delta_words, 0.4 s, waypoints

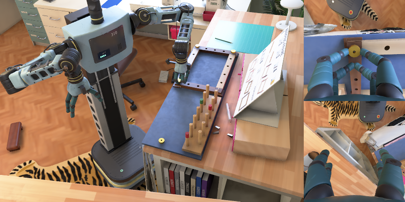R -349 832 887, 0 100 0, 79 0 62, 112, tips 19 -66 131, 19 66 131, -19 66 131, -19 -66 131. L 72 1080 1291, 0 100 -1, 44 1 90, 22, tips 19 19 130, 19 -19 131, -19 -6 126, -19 5 126. Base. Camera 2049, -6 69 73, 100 9 0

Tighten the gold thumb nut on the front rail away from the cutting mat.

R left 1t500500500i500500500m500500500r500500500 L left 6 near 6 cw 25 close 15t500483494i500526489m500511494r500489494 B500501500
